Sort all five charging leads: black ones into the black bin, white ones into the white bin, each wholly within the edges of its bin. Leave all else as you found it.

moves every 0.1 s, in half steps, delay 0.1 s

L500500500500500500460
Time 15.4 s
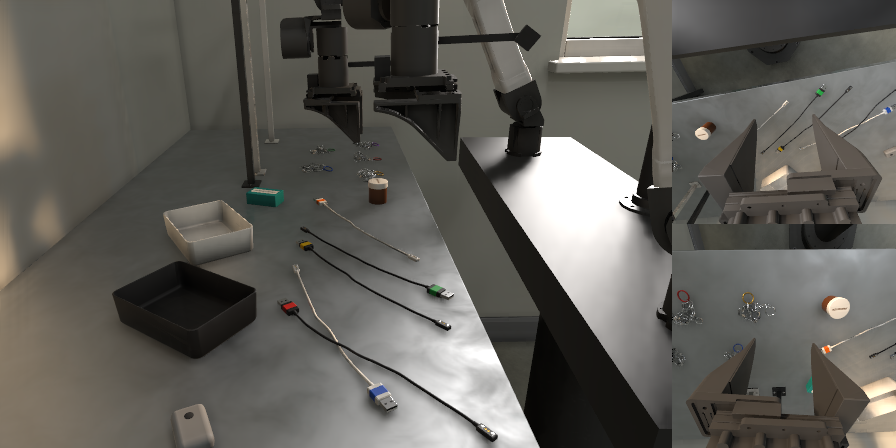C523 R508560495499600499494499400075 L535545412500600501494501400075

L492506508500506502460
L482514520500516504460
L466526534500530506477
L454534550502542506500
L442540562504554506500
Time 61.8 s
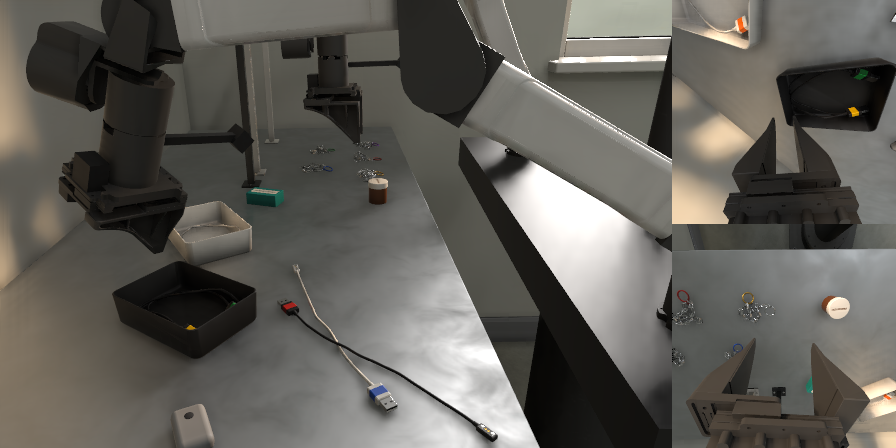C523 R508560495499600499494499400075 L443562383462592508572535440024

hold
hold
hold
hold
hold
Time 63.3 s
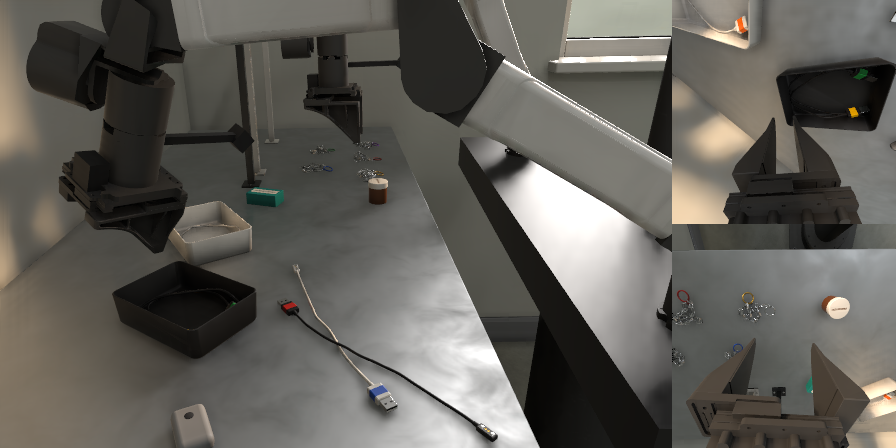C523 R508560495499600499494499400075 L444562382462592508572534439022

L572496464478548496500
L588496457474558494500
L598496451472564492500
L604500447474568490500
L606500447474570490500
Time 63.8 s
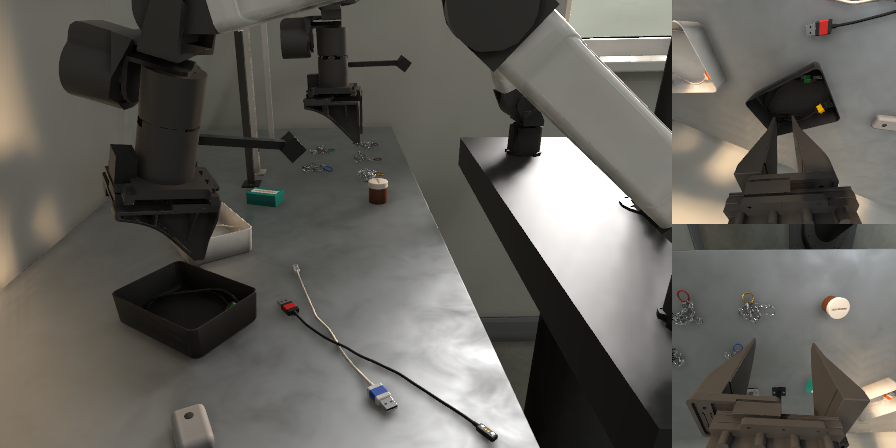C523 R508560495499600499494499400075 L460563376471595506547520414021

L606500447476570490500
L606500447480570488500
L606500447482570488500
L606502449484570488500
L606504451486568488500
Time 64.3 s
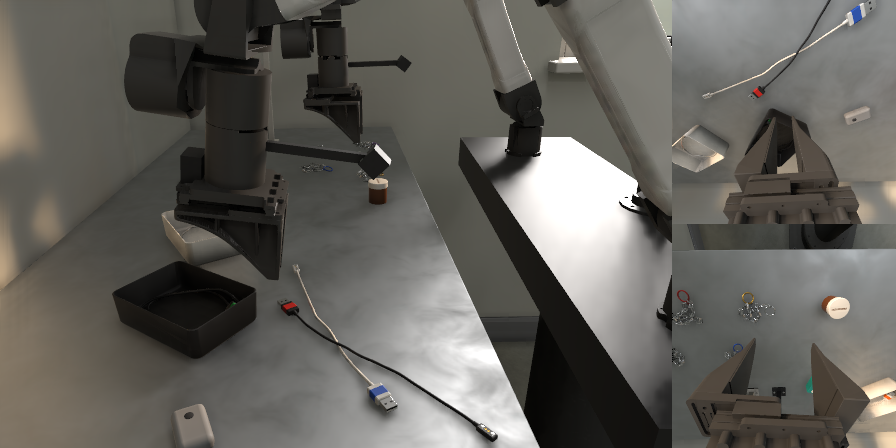C523 R508560495499600499494499400075 L483564365483599502498502400021

L602508453488564486500
L590518457492556488500
L572530464494546490500
L550540474496532494500
L530544484498520496500
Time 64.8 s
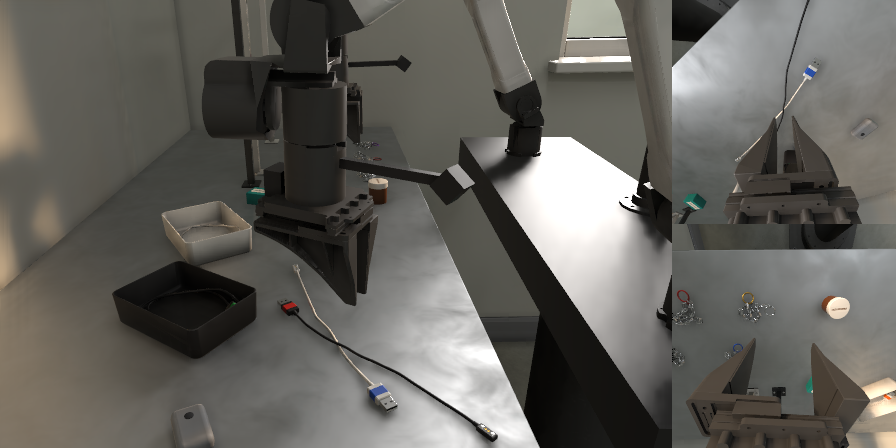C523 R508560495499600499494499400075 L504568357495600500454498411021

L514530490
hold
hold
hold
L504522492498502498500
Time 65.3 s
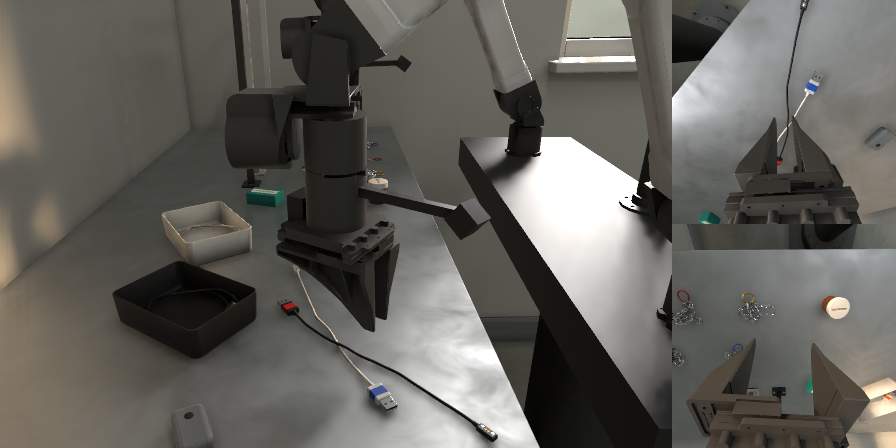C523 R508560495499600499494499400075 L507573355496600500447498415021

L504538488
L502552488498502496500
L502556488
L502550492
L506540492
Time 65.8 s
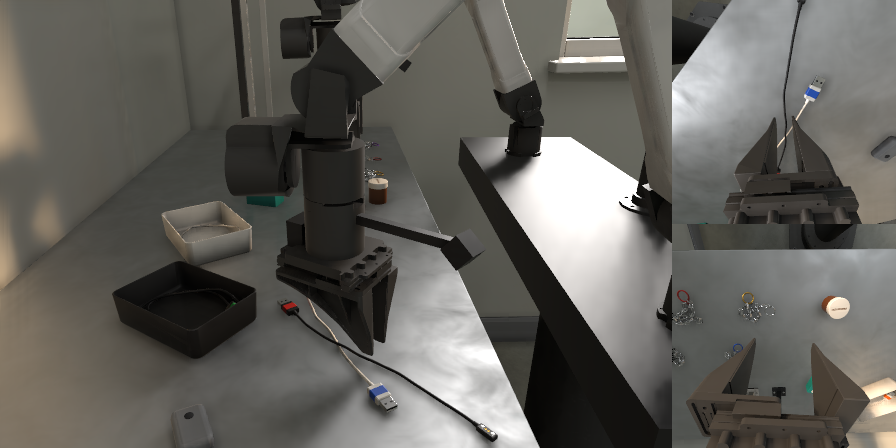C523 R508560495499600499494499400075 L507581354497600500446498416021

L504532494
L504528494
L506526494
L506526494498500498479
hold
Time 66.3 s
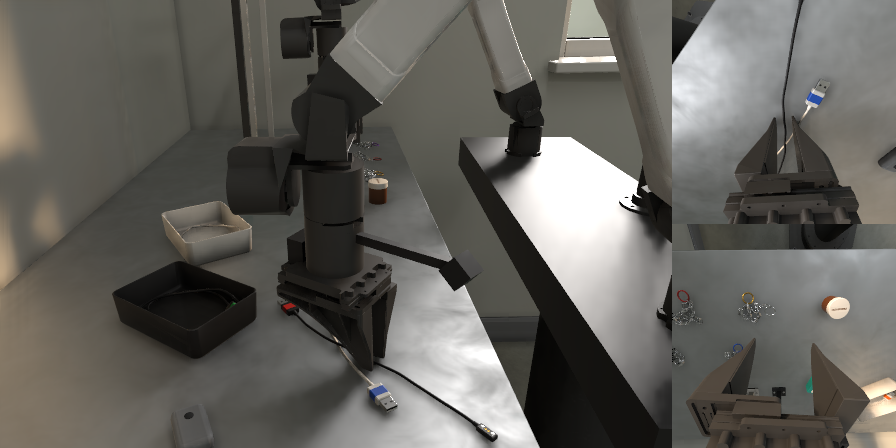C523 R508560495499600499494499400075 L507584354497600500446498416021

hold
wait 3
L504488496502500500500
L498448496502496502500
L498406498504492504500
L492374500504486510500
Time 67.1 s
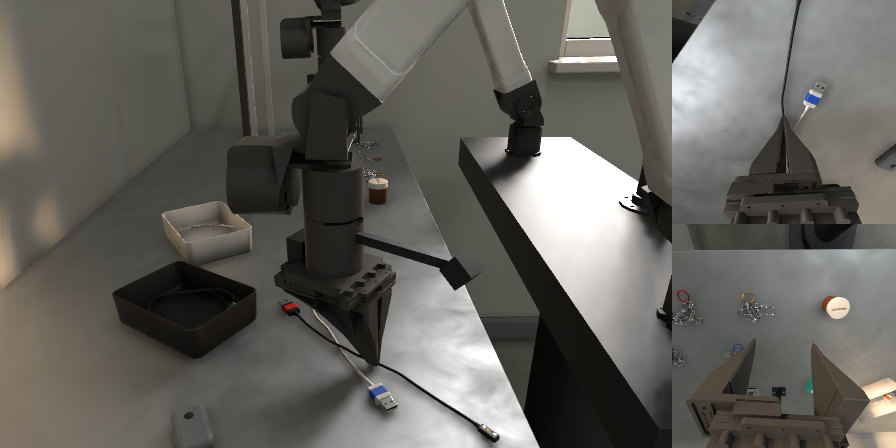C523 R508560495499600499494499400075 L508583353497600499447498415000

L486368502504478514500
L490382502504470514500
L496410502504460510500
L498432502506454510500
L492442504508450512500
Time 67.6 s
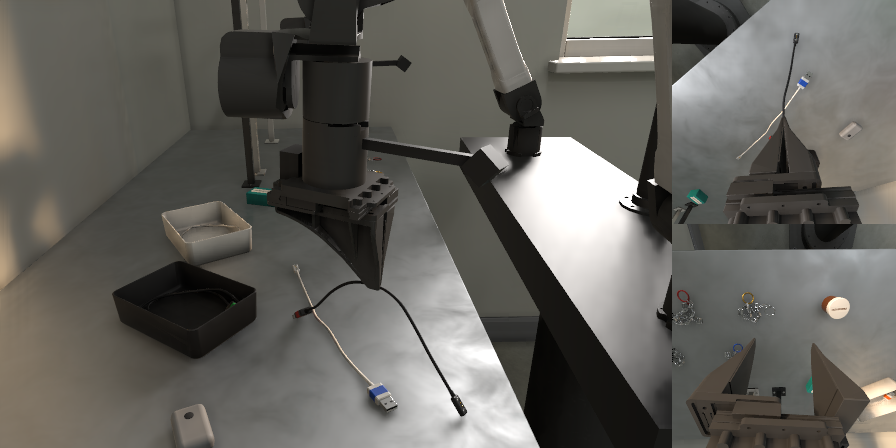C523 R508560495499600499494499400075 L507560353492600500462496408000

L486440506508448514500
L478424508510446514500
L472406510510446514500
L464398512510446512500
L458402514512446508500
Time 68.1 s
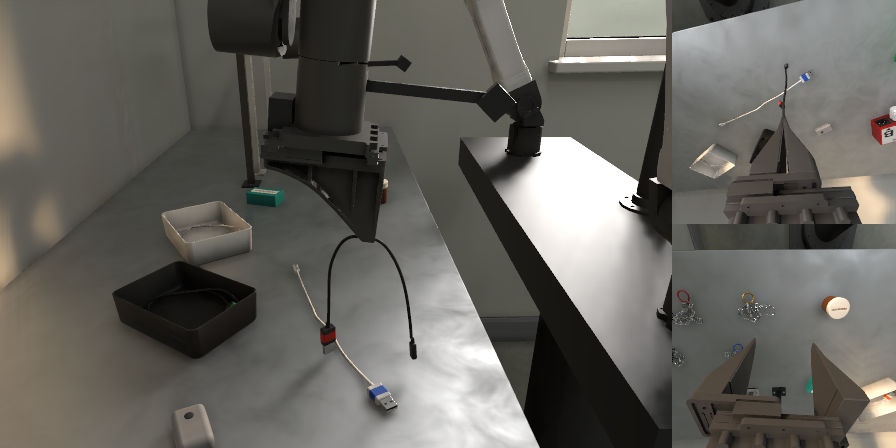C523 R508560495499600499494499400075 L504548354485599500499500400000

L444422518514444508500
L430448522516442508500
L412474527518440510500
L396488531518440512500
L386496537520438510500
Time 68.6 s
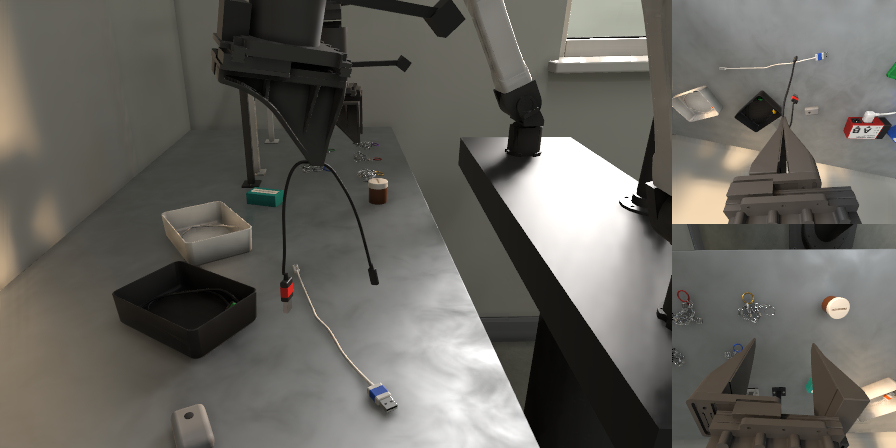C523 R508560495499600499494499400075 L492532358477597502538511408000

L384498539522440510500
L394500539522446508500
L408502537520452506500
L428504532516462502500
L446504526514472502500
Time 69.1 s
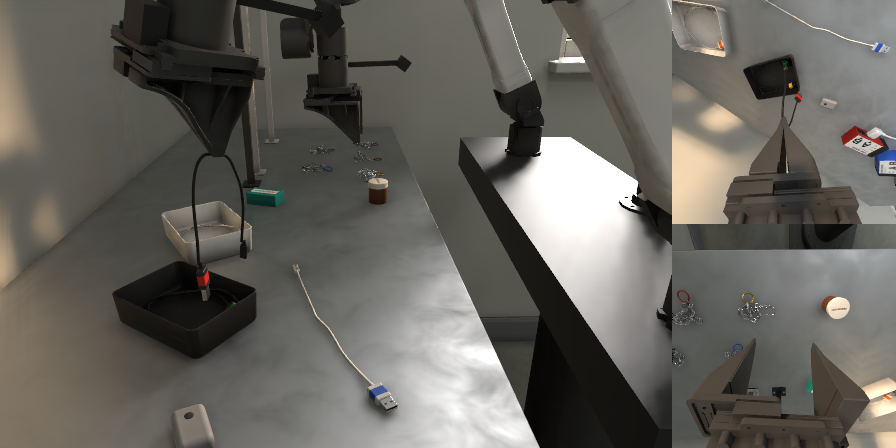C523 R508560495499600499494499400075 L468531365467594503571527435000

L468504518510484500500
hold
hold
hold
hold
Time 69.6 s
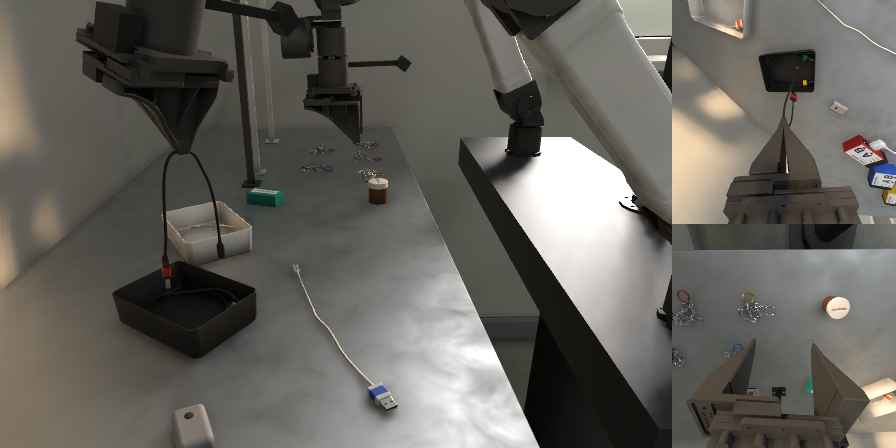C523 R508560495499600499494499400075 L461531367465594504578532446000

hold
hold
hold
hold
hold
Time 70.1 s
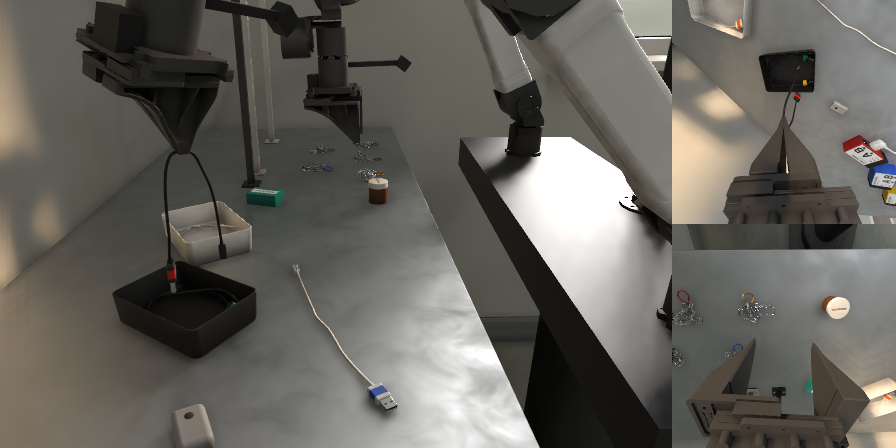C523 R508560495499600499494499400075 L461531367465594504578532446000

hold
hold
hold
hold
hold
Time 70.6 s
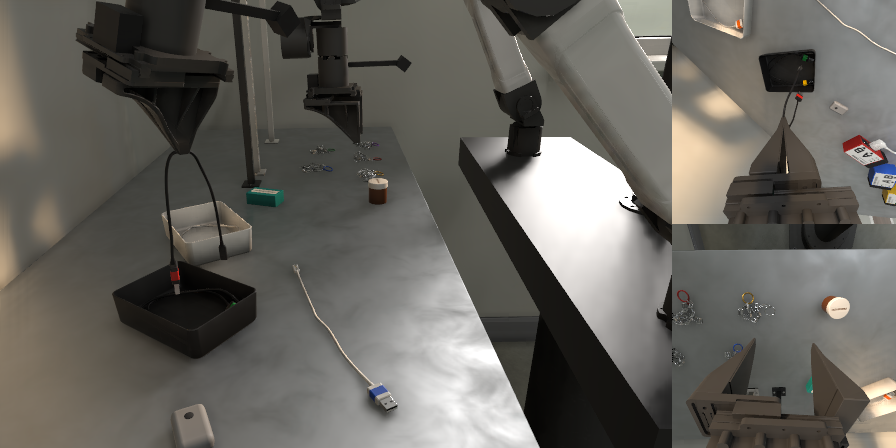C523 R508560495499600499494499400075 L461531367465594504578532446000

hold
L500506506
L500512508502500500500
L504522510502500502500
L510544510
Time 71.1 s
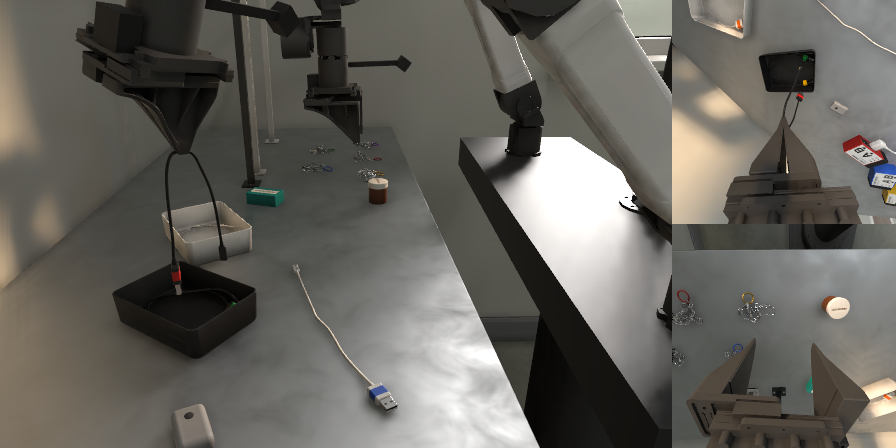C523 R508560495499600499494499400075 L461531368465593504578532446000

L516554510
L520548502
L522536496
L520526496
L512526504
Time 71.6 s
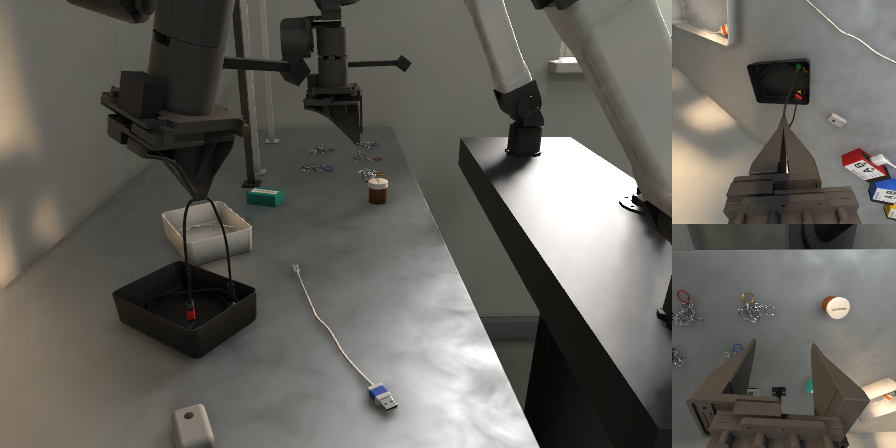C523 R508560495499600499494499400075 L464544368466594504578531446000

L490538516500504498500
L470550526500504494500
L456558538500506492500
L450558544500508492500
L450552544
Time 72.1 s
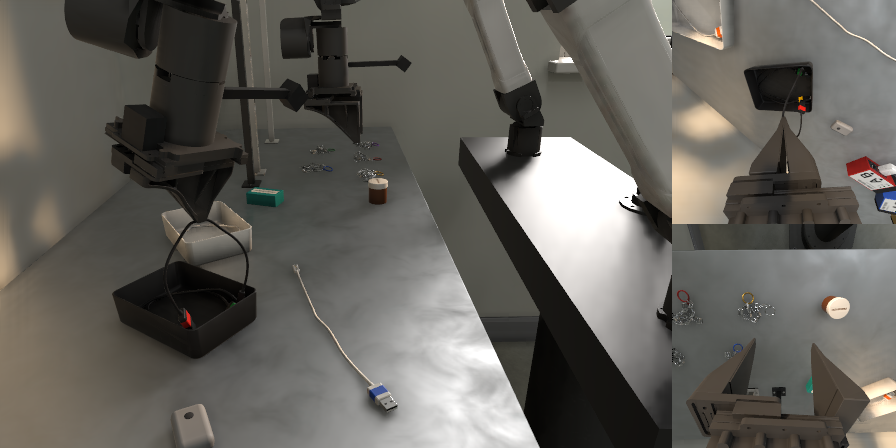C523 R508560494499600499494499400075 L461551371466594505577531444000

L448544542500506498500
L450540540500504500500
L452542538500504500500
L454546534500504502500
L458552528500504502500
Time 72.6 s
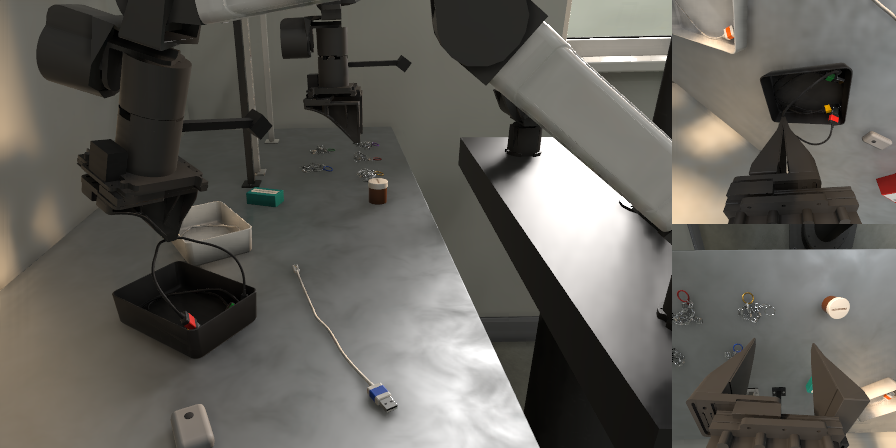C523 R508560495499600499494499400075 L450560379466594507574531441000

L470558520500502500500
L480562514
L490562508
L492556504498500496500
L500556500498498494500
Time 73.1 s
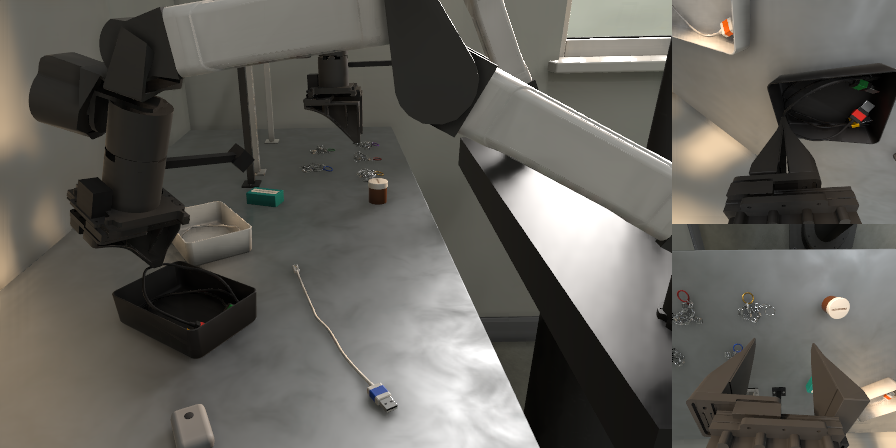C523 R508560495499600499494499400075 L444570383465593508573532440000

L506558496496498490500
L508550494496498490500
L508542494
L506528496498498494500
hold
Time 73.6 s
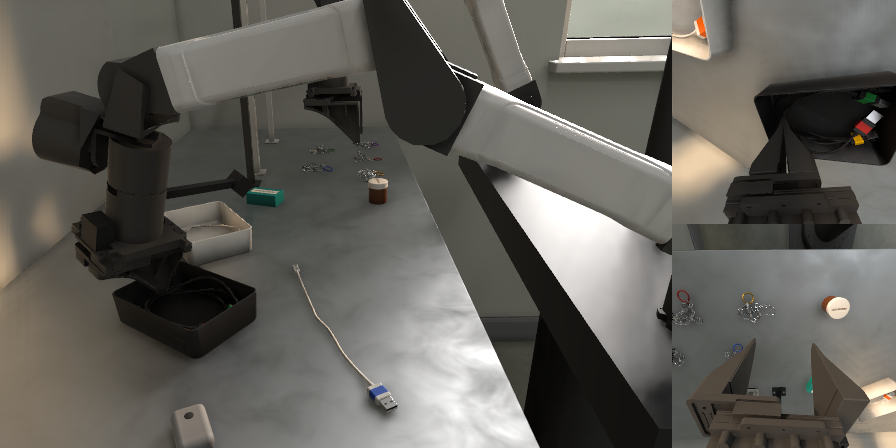C523 R508560495499600499494499400075 L444578382469595506575528440000

L506522498
hold
hold
hold
L500500500500500500500
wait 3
L500502500500500500524
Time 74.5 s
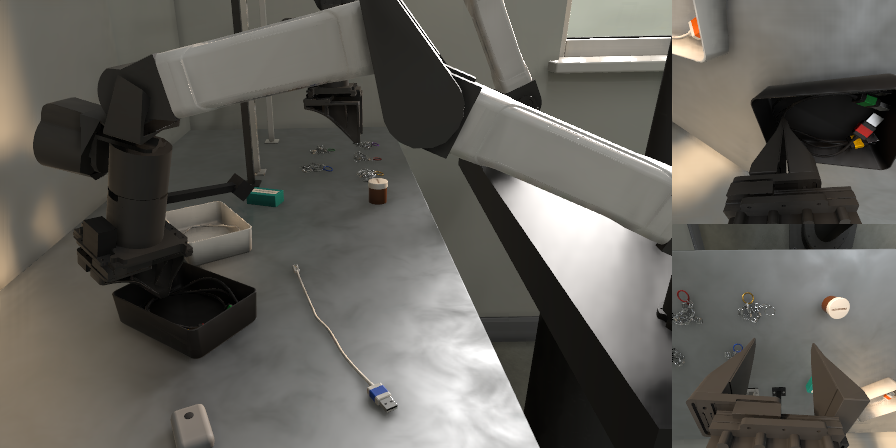C523 R508560495499600499494499400075 L444579382470595506575528440000

hold
hold
hold
L500500500
L502482500
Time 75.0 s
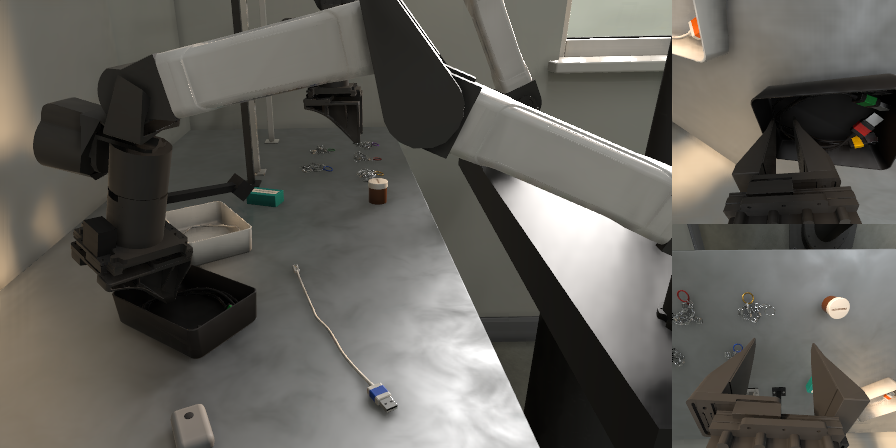C523 R508560495499600499494499400075 L444579382470595506575528440024

L502456502500500506500
L498424506502500510500
L494396508502500516500
L496394508504500516500
L498408510504500514500
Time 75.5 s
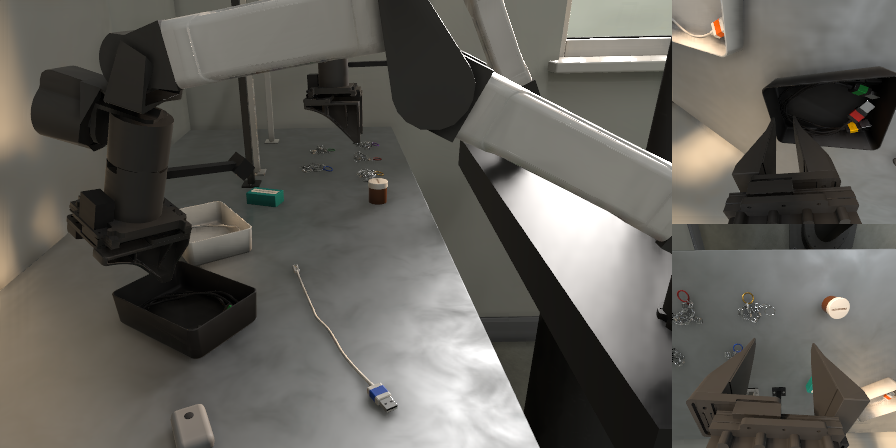C523 R508560495499600499494499400075 L444570383466594507573531440024

L502436508
hold
hold
L502484506
hold
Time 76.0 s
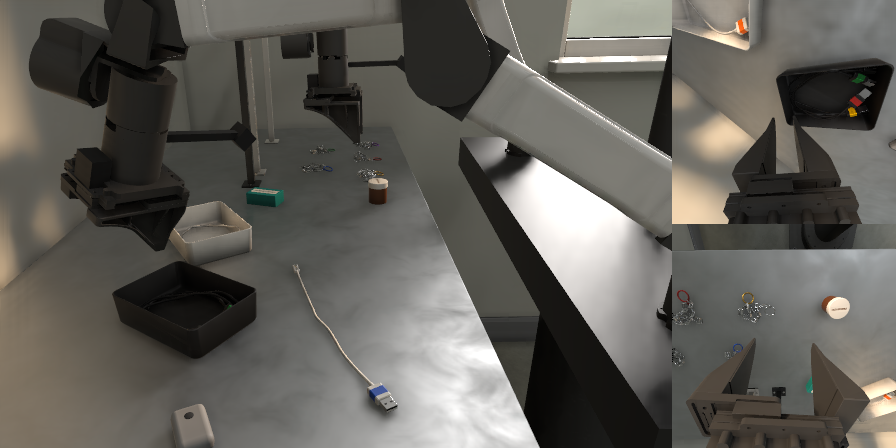C523 R508560495499600499494499400075 L444562383462592508572535440024

hold
L512486502496512500503
L526492498492524498500
L542494494484538496500
L554494490480550496500
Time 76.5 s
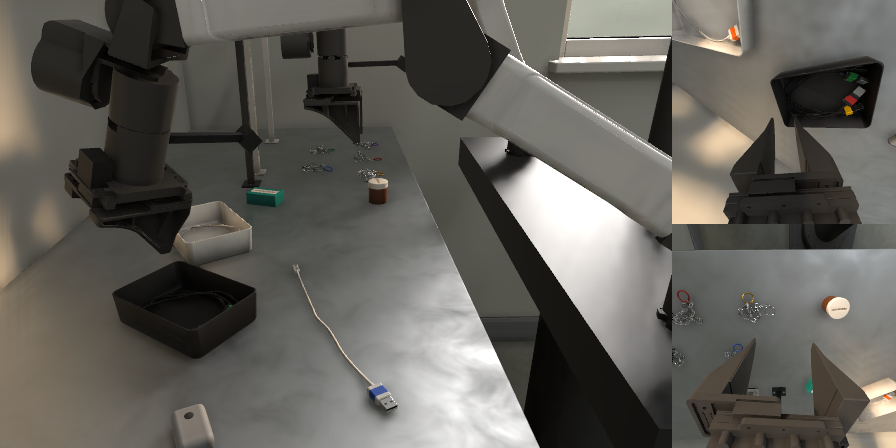C523 R508560495499600499494499400075 L446562382464593508568531433027

L560492488476562496500
L564494484474568494500
L566494482474572494500
L568496480474572494500
L570496480476574494500
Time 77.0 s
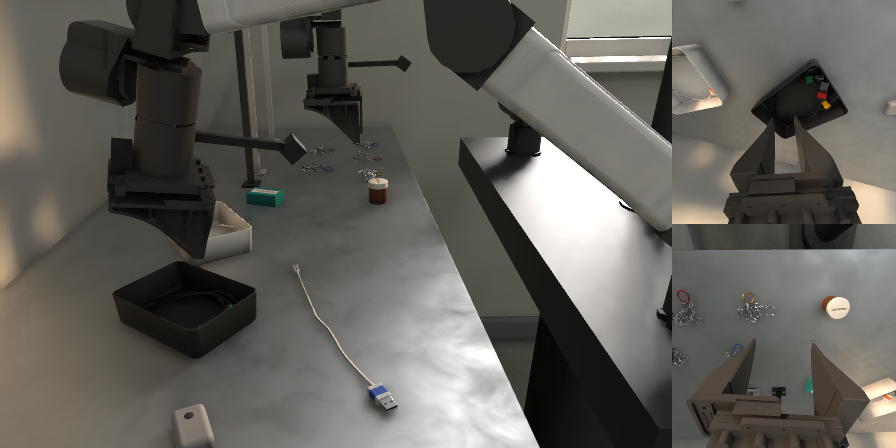C523 R508560495499600499494499400075 L459563380472596506531515406027

L568494482478574494500
L562494484480574494500
L558496484480574496500
L558496484482576496500
L560496484484576496500
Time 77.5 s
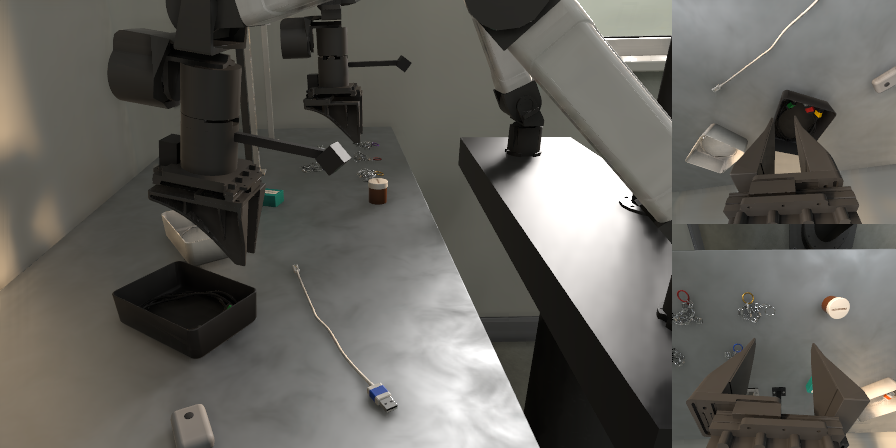C523 R508560495499600499494499400075 L473564376482598504477499403027

L560496484486576494500
L560498482486576494500
L562502482486576492500
L560506484488574492500
L552516488492566494500
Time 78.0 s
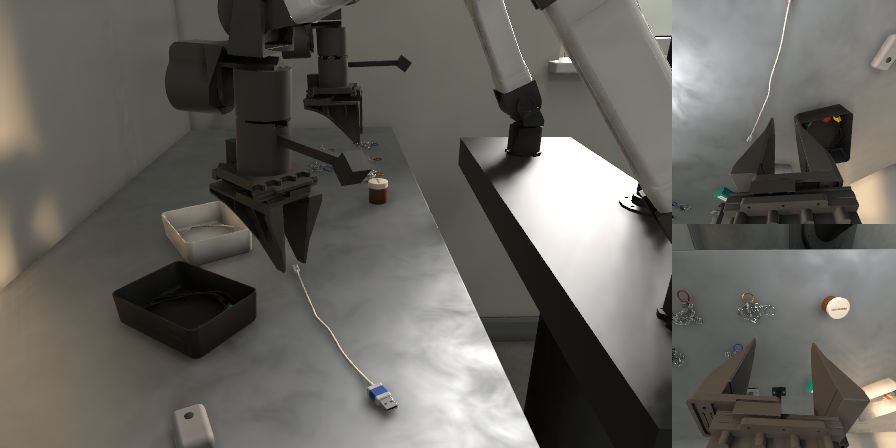C523 R508560495499600499494499400075 L487565372491600502429494430027

L542526490494554494500
L530538492496538496500
L520542496498524496500
L510528498
hold
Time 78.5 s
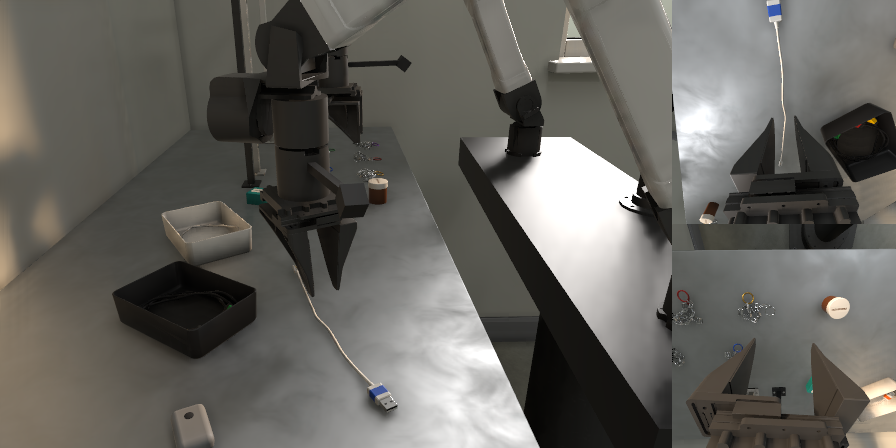C523 R508560495499600499494499400075 L495573370497600500410497456027

hold
hold
L504522500498498498500
L506540498498496498500
L506554496498494496500
L508558496498494496500
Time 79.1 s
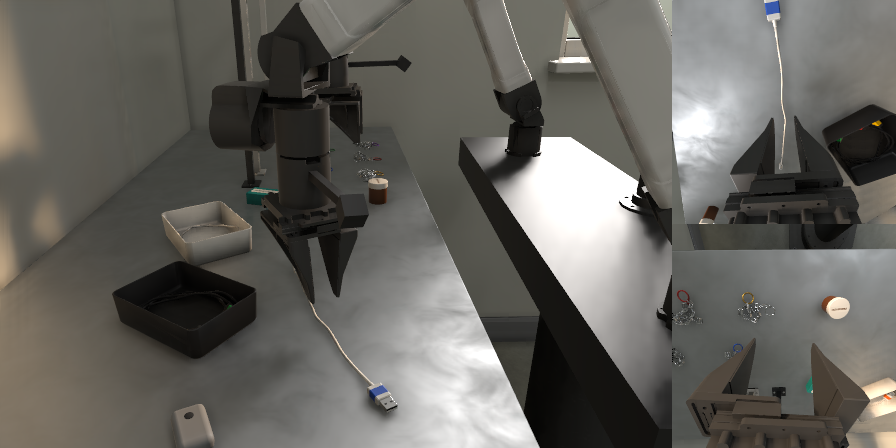C523 R508560495499600499494499400075 L494575370496600500411496455027

L508552498
L508542498
L506534496
L504530496
L504526498500498498500
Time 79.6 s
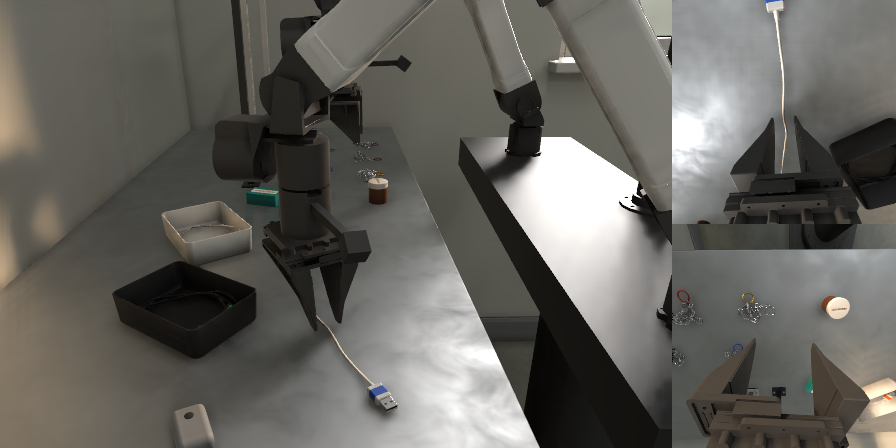C523 R508560495499600499494499400075 L495584370497600500412497453027

L504526498
L506526498500498498473
hold
L508526498
hold
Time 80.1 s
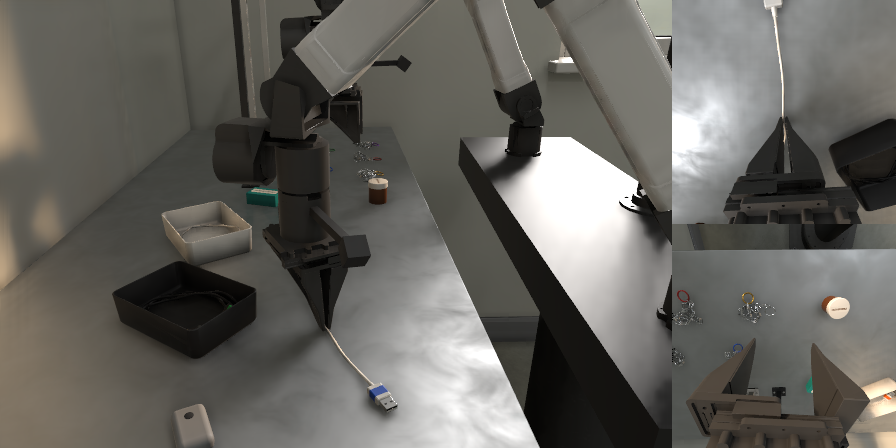C523 R508560495499600499494499400075 L494584370496600500412496453000

hold
hold
L504488500500498500500
L500448500502496504500
L498404498502492506500
L494366502504490510500
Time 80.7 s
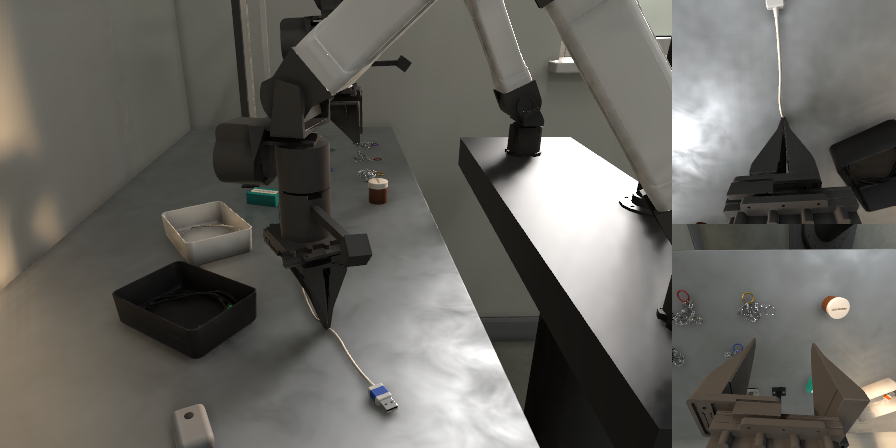C523 R508560495499600499494499400075 L495583370497600500412497452000

L488352502506484514500
L492358500506476516500
L496386498508466516500
L500414498508460516500
L496438500510454518500
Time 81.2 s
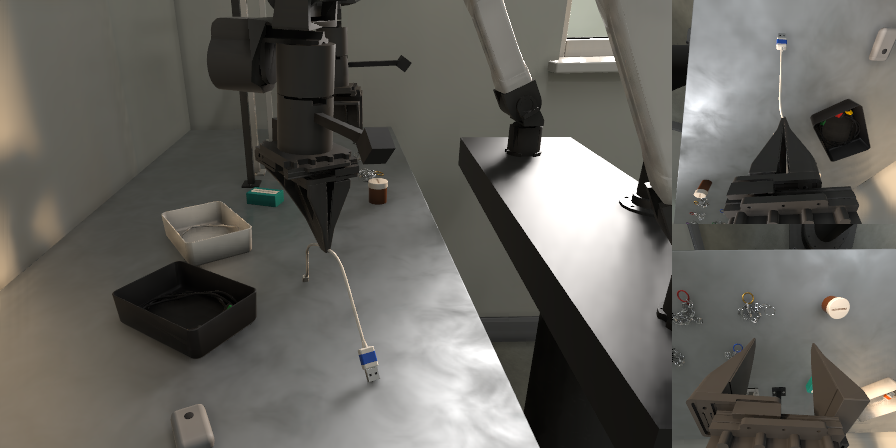C523 R508560495499600499494499400075 L495557370490599502419493441000

L490448506514452522500
L484436514518448524500
L478420522520446526500
L472406534524448526500
L464404544528448526500
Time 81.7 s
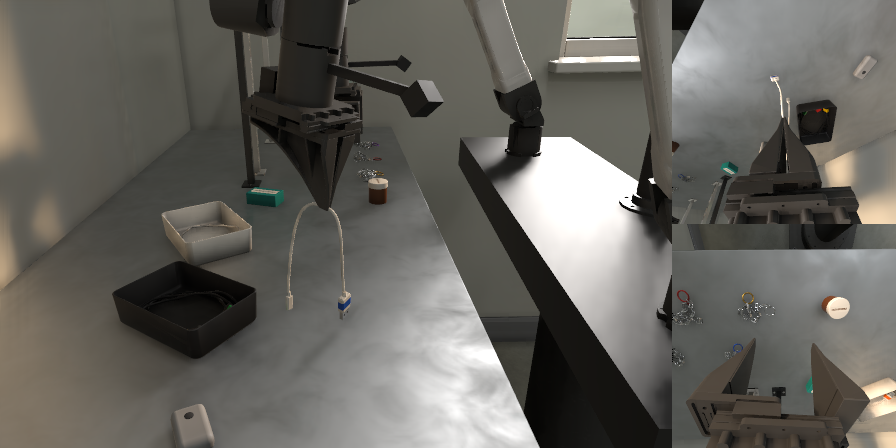C523 R508560495499600499494499400075 L494546372477597505446492416000

L454428560532450522500
L444458576534454518500
L431482592534458516500
L421496599536462514500
L415500609536466512500
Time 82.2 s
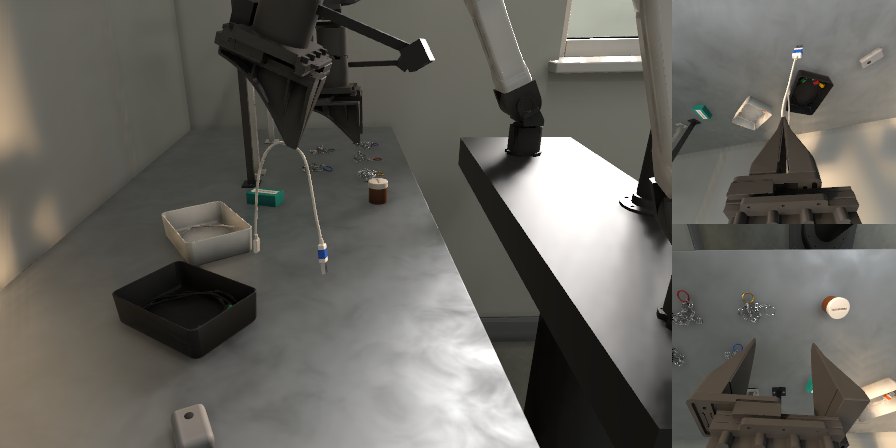C523 R508560494499600499494499400075 L485534384460590514479505402000

L411500613536468510500
L411496615538470508500
L413496613538472508500
L423498604534476506500
L433500590530478504500
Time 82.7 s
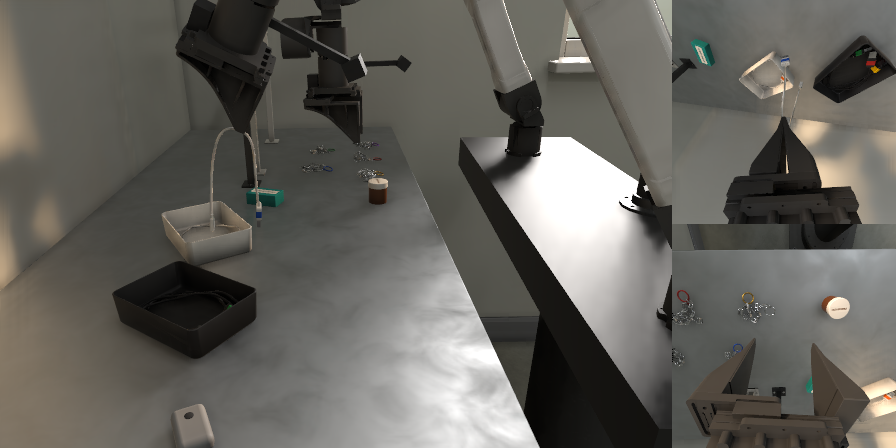C523 R508560495499600499494499400075 L467534406448582525502530405000

L448502572524484502500
L460502558520488500500
L476502540
hold
hold
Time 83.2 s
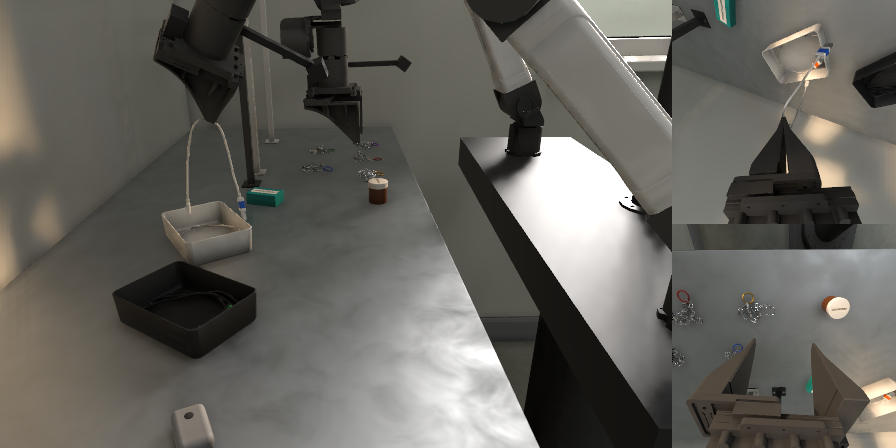C523 R508560495499600499494499400075 L456533420443576531513545412000

hold
hold
hold
hold
hold
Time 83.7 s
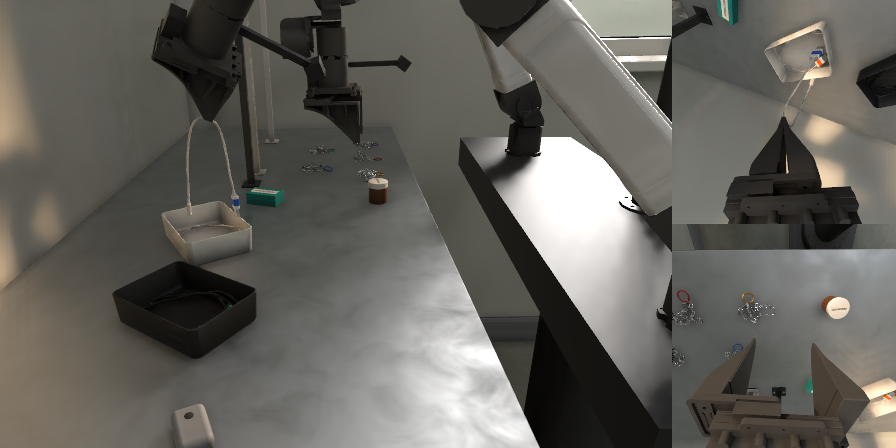C523 R508560495499600499494499400075 L455533420442576531513546412000

hold
hold
hold
hold
hold
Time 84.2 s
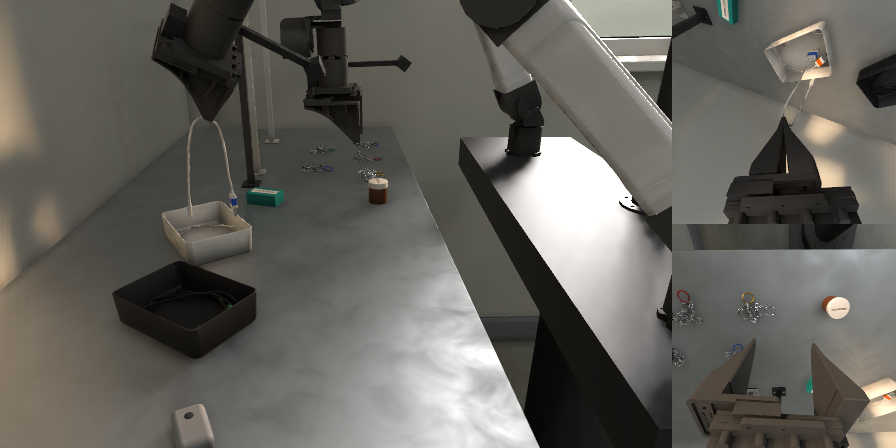C523 R508560495499600499494499400075 L455533420442576531513546412000

hold
hold
hold
hold
hold
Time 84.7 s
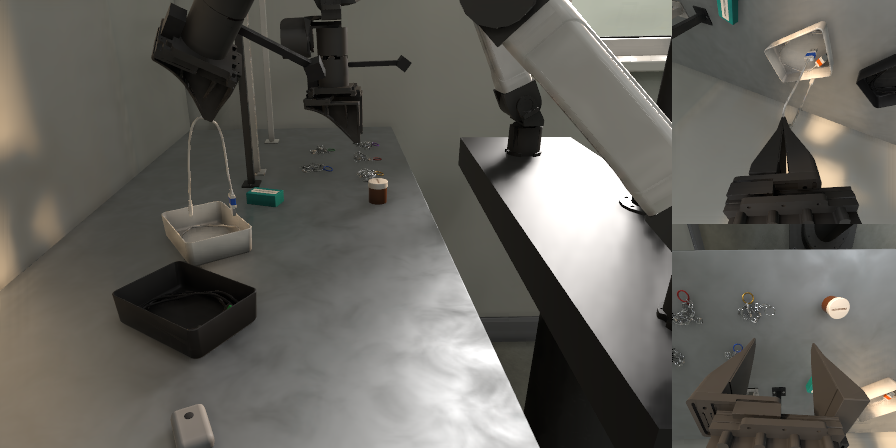C523 R508560495499600499494499400075 L455533420442576531513546412000

L502524508
L500540508502500498500
L500548502502500500500
L506540490504498502500
L508522482
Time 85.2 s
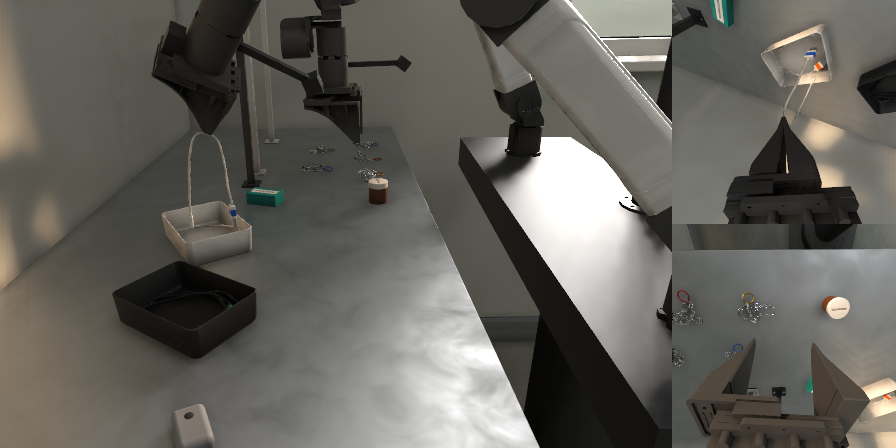C523 R508560495499600499494499400075 L454539420443576531514545412000

L508512476506496506500
L500522484504496504500
L494538500502498502500
L486536526502502500500
L474532548502504500500
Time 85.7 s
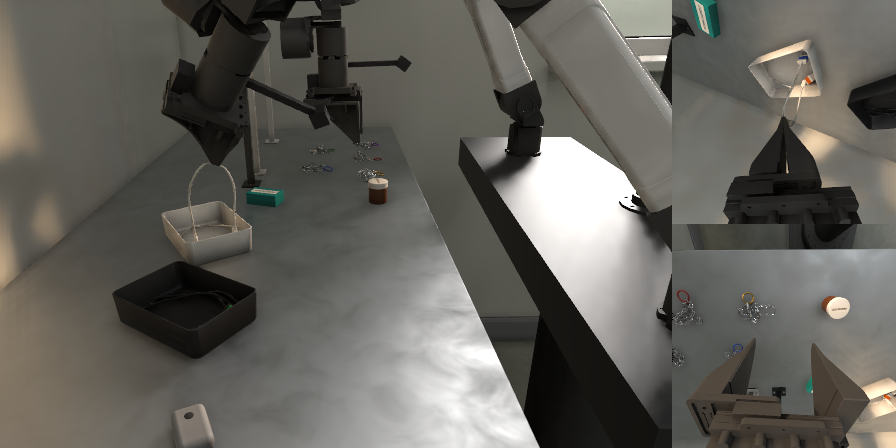C523 R508560495499600499494499400075 L456548418443576530514546412000

L466538566502508500500
L466544574502508500500
L470550572502508502500
L470550568504506504500
L472554560504506504500
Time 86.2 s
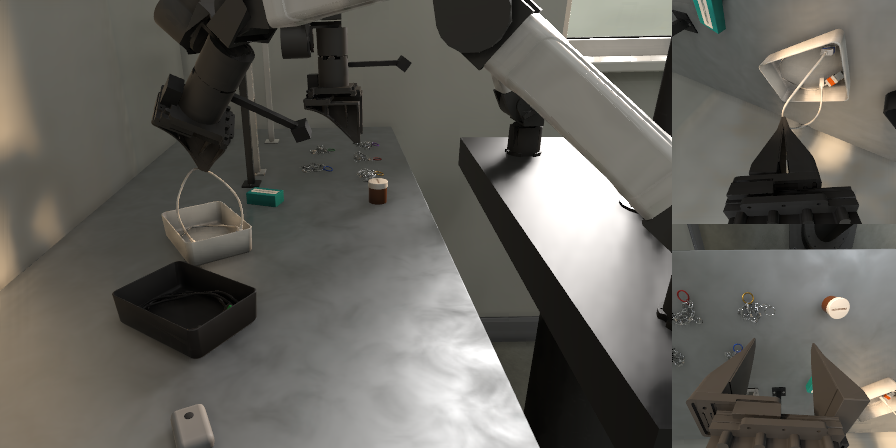C523 R508560495499600499494499400075 L449553429441573534509548413000

L472554552504504506500
L476558542504504504500
L480560536504502504500
L484562528
L488562520
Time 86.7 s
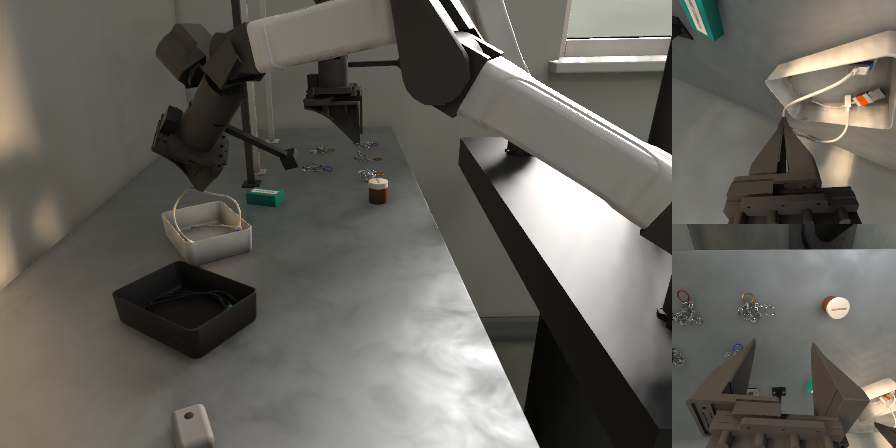C523 R508560495499600499494499400075 L444564439440571538505550414000

L494562510498500496500
L498558502496500494500
L502550498496500494500
L506540496496500494500
L504528498
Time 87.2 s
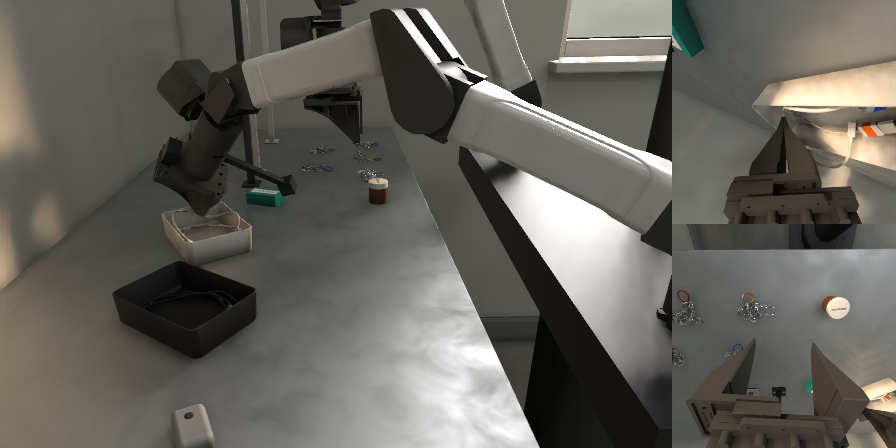C523 R508560495499600499494499400075 L443575440442572537505549413000

hold
hold
hold
hold
L502494498498498500500
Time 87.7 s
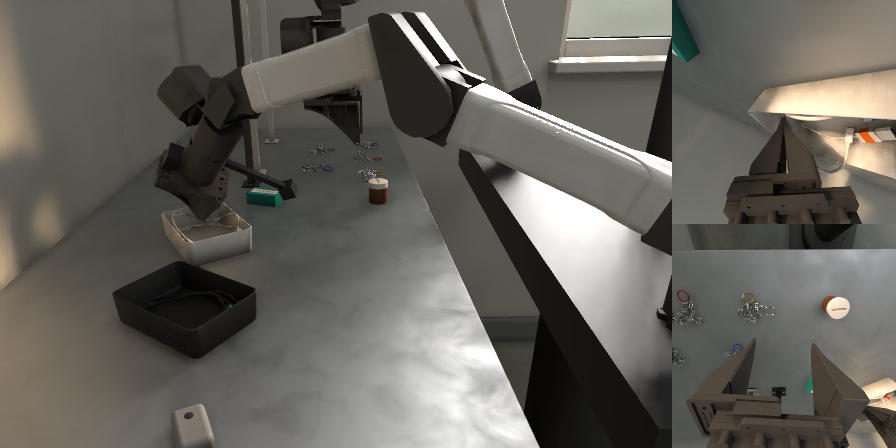C523 R508560495499600499494499400075 L443576440442573537506549413000

L504468496500498502500
L508446490
L514426486
L516410482500498502500
L518400476498498502500
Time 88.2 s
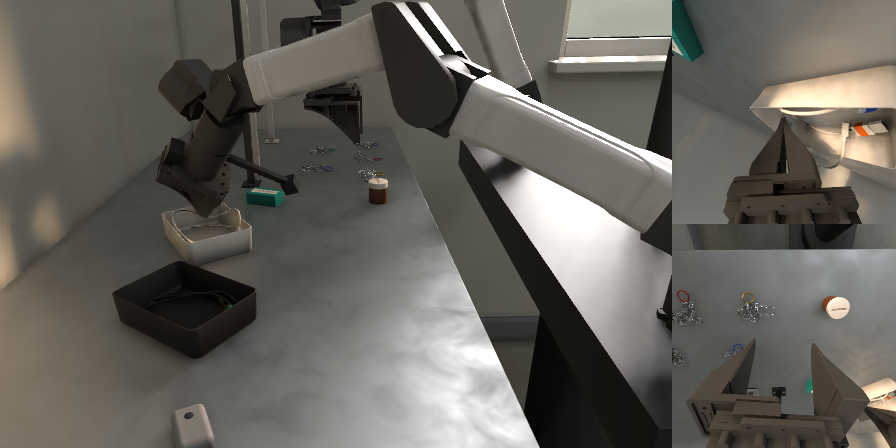C523 R508560495499600499494499400075 L444573439443574536507548413000

L524404468498498500500
L530414462498498498500
L534428454496498496500
L538436450496498496500
L540444450496498498500
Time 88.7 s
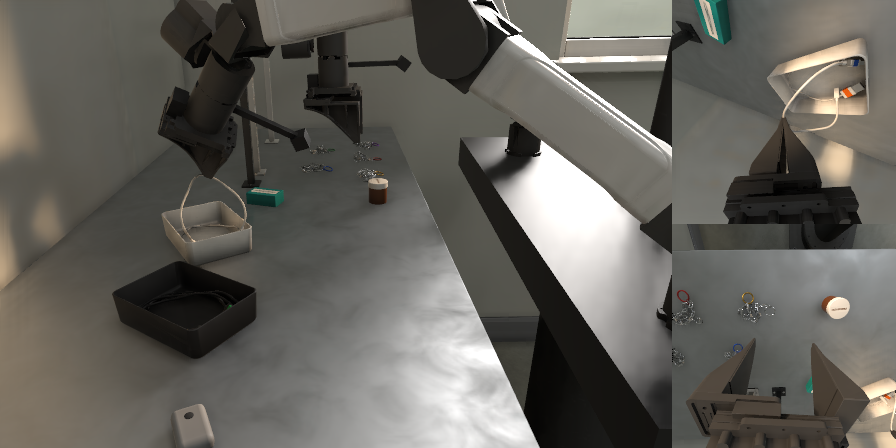C523 R508560495499600499494499400075 L449555433443574535508547412000

L540448452498496498500
L536456456
L530462458500498502500
L524470464
L518476472
